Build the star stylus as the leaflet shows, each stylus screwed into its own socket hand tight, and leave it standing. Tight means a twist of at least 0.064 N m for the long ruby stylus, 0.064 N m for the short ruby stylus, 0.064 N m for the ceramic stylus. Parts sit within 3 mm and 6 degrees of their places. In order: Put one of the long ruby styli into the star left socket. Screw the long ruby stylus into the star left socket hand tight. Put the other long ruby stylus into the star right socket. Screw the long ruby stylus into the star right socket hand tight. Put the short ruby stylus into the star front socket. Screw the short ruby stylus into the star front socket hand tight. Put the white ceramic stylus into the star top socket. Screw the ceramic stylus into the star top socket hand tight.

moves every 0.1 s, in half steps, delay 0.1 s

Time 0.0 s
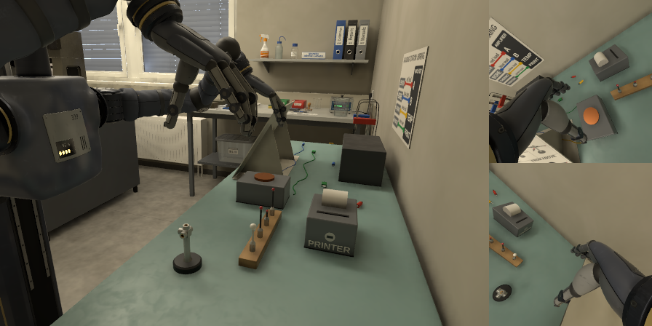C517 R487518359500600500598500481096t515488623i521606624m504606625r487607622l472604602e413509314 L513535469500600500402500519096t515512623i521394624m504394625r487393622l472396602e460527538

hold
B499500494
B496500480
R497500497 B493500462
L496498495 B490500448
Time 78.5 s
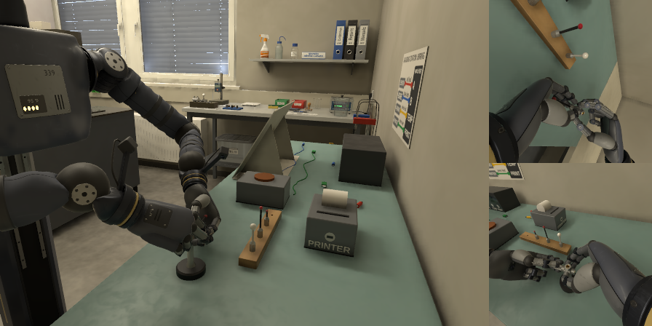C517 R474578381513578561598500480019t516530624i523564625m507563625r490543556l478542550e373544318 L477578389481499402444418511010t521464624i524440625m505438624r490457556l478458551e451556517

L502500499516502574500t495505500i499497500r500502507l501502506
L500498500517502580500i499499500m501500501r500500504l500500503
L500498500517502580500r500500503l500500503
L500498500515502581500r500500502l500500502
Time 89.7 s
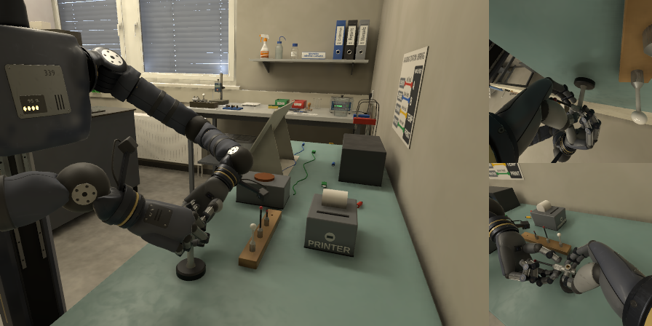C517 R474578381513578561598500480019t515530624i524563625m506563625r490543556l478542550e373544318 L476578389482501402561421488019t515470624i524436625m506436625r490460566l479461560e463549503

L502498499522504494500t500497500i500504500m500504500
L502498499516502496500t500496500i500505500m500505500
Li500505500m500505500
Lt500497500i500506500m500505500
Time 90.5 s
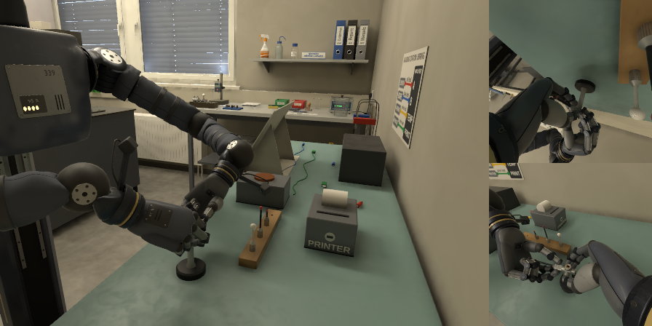C517 R474578381513578561598500480019t515530624i524563625m506563625r490543556l478542550e373544318 L477579389480512403558421479007t515466624i524444626m507443626r490460566l479461560e466546502

Rt501512497m500493497 Lt502482493i498508496m499508495r500500497
Lt502480492i498510496m499510495l501500497
Lt501486495i499508497m500508497r500500497
Li498508497r500500497l501499497
hold
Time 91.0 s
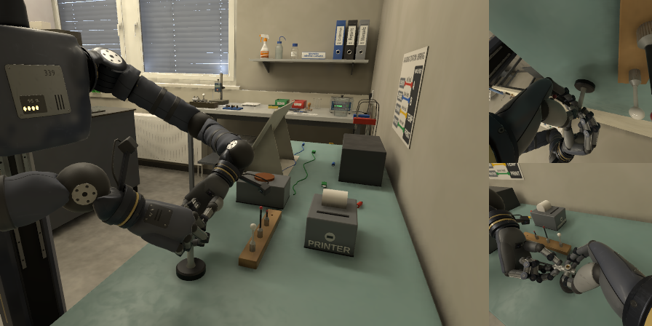C517 R474578381513578561598500480019t515529624i524563625m506563625r490543556l478542550e373544318 L477578389480512403558421479003t516463624i524446625m506444625r490460563l479461557e466545502

L500500500498502492500r500500497l500500498
L500498500497502486500m499508496l500500498
L500498500494502478500t501486495r500499497l500500498
L498498501492504470500t500485495i498509497l500499498
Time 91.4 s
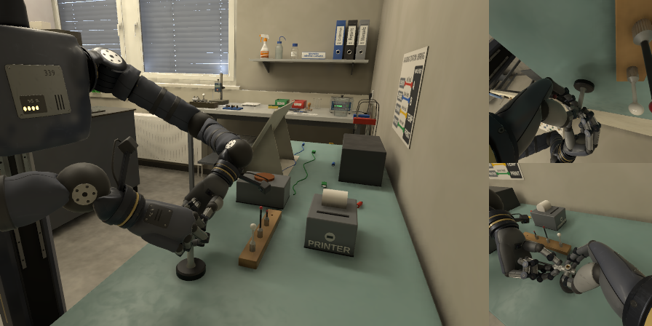C517 R474578381513578561598500480019t515529624i524563625m506563625r490543556l478542550e373544318 L477578389480511403554418479003t516463624i524445625m506444625r490460559l479460554e466545502

L498500501493504467500r500499498l500499498
L498500501494502469500i498510496m500508496r500499498
L498500501494504469500t499484494r500499499l500499499
L500500500493504467500
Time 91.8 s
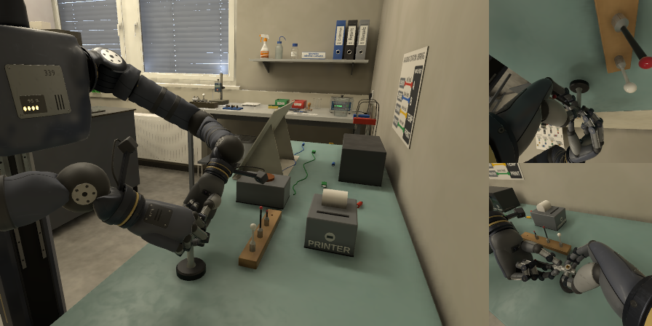C517 R474578381513578561598500480019t515529624i524563625m506563625r490543556l478542550e373544318 L477578389480511403533407483002t517463624i524446626m506445625r490459557l478459552e465544506

L500500500493504467500r500498499
L500500500493504467500t497483493i497510496
L500500500493502467500e499492514
L500500500494502469500t495482492i496512495m500507496
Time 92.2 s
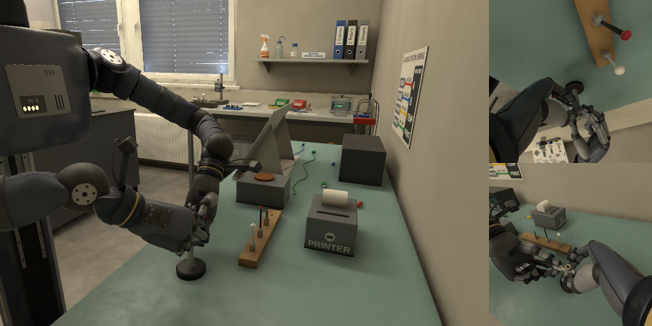C517 R474578381513578561598500480019t515529624i524563625m506563625r490543556l478542550e373544318 L476578389480512403508401487001t519463624i525445626m506446625r490457556l478458551e465544509

L501500502494504469500t494482493
L501500502491504468500
L501500502491504468500t492483493m500506497
L501500502493502467500
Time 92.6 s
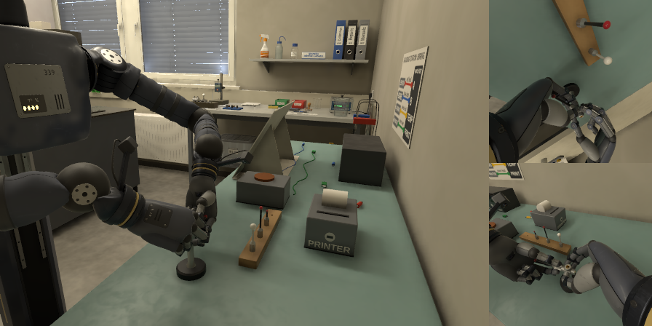C517 R474578381513578561598500480019t516529624i524563625m506563625r490543556l478542550e373543318 L476578389480511403484402492001t521462623i524444626m506447624r490457556l478458551e464543511

L500500500493502467500
L500500500494504469500t495488495i498511496m500503498
L500500500496502481500t497496499i499504499m500501500
L500500500495500496500t499501500i500499500m500498500
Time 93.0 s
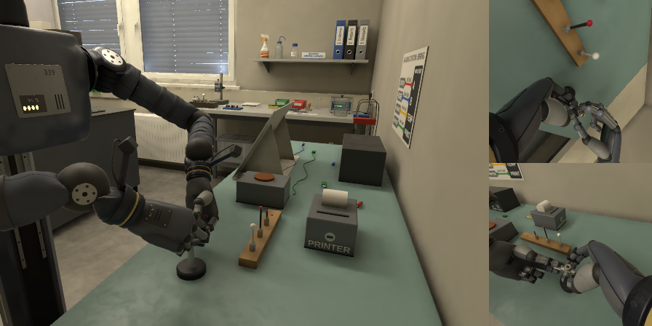C517 R474578381513578561598500479019t516529624i524563625m506563625r490543556l478542550e373543318 L476578389480512403460408497000t522461623i524444626m506449624r490457556l478458551e462545513

L500502500487500505500t498503500i499498500m500496500
L500502500479500512500t498504500i500497499m500495500e494502515
L501502502488498527500t499504500i500496500m500494501
L503502501503498542500t497506500i500493499m500489501r500502504l501502502
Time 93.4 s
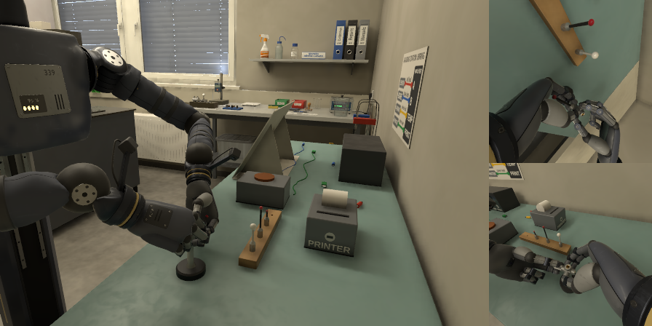C517 R474578380513578561598500479019t516529624i524563625m506563624r490543556l478542550e373544318 L476578389480502402462408506006t521464623i524441626m506446623r490457556l478458551e460546515

L502500499512500555500t496504501i499495500m500489502l501503503
L499500498514502566500t495503501i499498500m500492501r500502507l500501504
L498498501514502570500m500499501r500500504l500501503
L498498501514502566500i500501500r500500502
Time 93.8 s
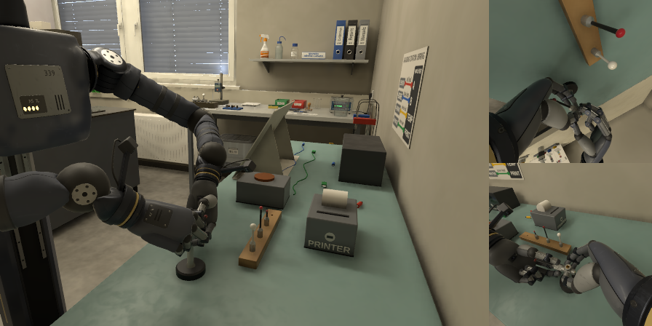C517 R474578381513578561598500480019t516529624i524563625m506563624r490543556l478542550e373544318 L477579389481499402501400500020t517470624i523435626m506434625r490459560l479461554e464543512

L499498498510502551500t499500500r500500502l500500502
L499498498507502533500l500500502
L500498500504502516500
Lr500500502l501500502
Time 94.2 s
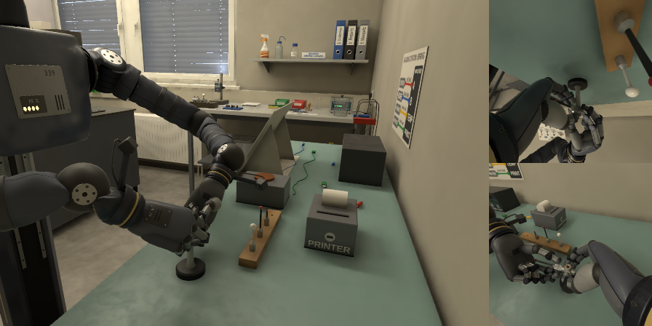C517 R474578381513578561598500480019t516529624i524563625m506563624r490543556l478542550e373544318 L476578389480499402540408493019t516470624i523436626m506436626r490459564l478461557e465545507

hold
Ll500500502
L497500499502498499500r500501501l500500501
L498500501508494498500
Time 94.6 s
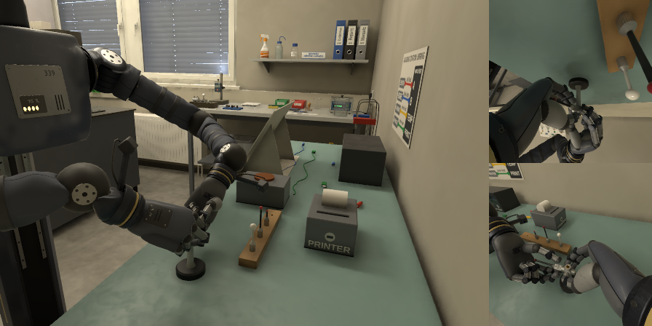C517 R474578381513578561598500480019t516529624i524563625m506563624r490543556l478542550e373544318 L477578389480500402541409492019t515470624i523436626m506436626r490459565l479461559e465545507

L501498502516490496500t500496500i500505500m500505500
Lt500495500i500506500m500506500
L500498500503498498500i500507500m500506500
Lt499496500i500507500m500506500
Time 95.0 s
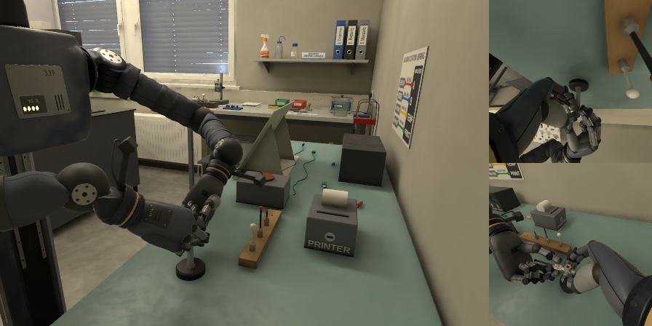C517 R474578381513578561598500480019t516529624i524563625m506563624r490543556l478542550e373544318 L477578389485507401540409487011t516467624i524440626m506441626r491460566l479461559e466542507

Lt499496500i500507499m500506499
Rt500514496m500494498 Lt500496500i500503499m500501499
Lt501495498i499504498m500503498
Lt501487495i498507497m500507496r500500497l500500498
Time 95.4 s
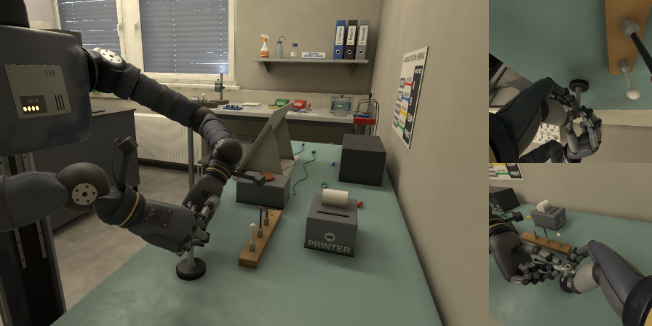C517 R474578381513578561598500479019t516529624i524563625m506563625r490543556l478542550e373544318 L477578389485508401540409487006t515465625i524444626m506443626r491460566l479461559e466542507

Lt502480492i497511496m500511495l501500497
Lt501486495i498509497m500509496
Lr500500497l501499497
hold
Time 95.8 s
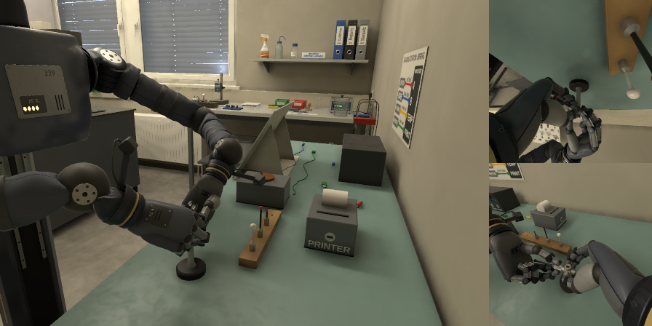C517 R474578381513578561598500480019t515529624i524563625m507563625r490543556l478542550e373544318 L477578389485508401540409487004t515463624i524445626m507444626r491460563l479461557e466542507

Li498508497r500500497l500500498
L500498500501500493500r499500497l500500498
L500498500498500485500e504488507
L500498500495502475500t502487495m499508496r500499497l500499498
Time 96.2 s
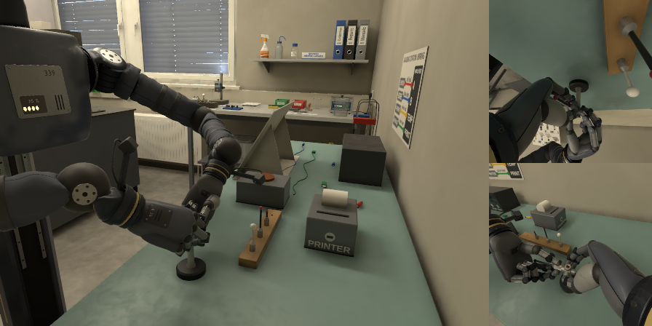C517 R474578381513578561598500480019t515529624i524563625m507563625r490543556l478542550e373544318 L477578389485508402537408487004t516463624i524445626m507444626r490460560l479460554e467541507

L500500500494502469500
L498500501494502469500
L498500501494502469500t500486495r499499499l500499499
L500500500496502468500
